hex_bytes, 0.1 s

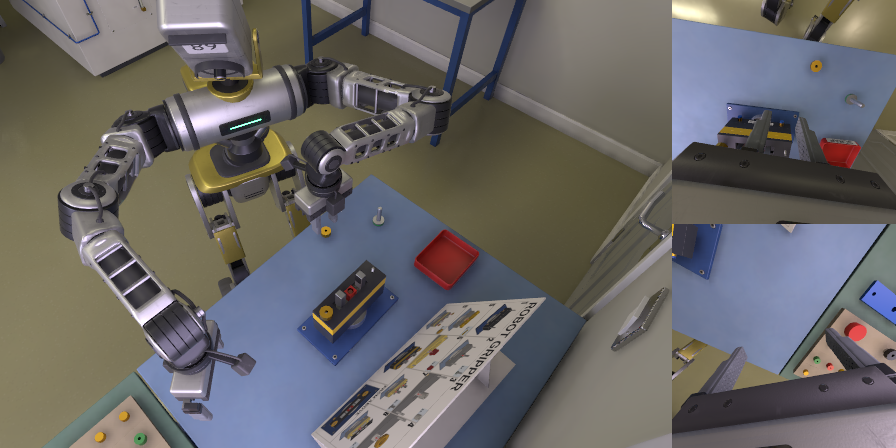R -212 772 227, 0 100 0, -1 0 -100, 110. L -22 767 554, 0 100 0, 75 0 66, 35. Base. Camera 965, 0 81 58, 100 0 0

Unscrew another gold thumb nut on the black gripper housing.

8008008008008008000006FC7638007FE7F6962AEF800800800
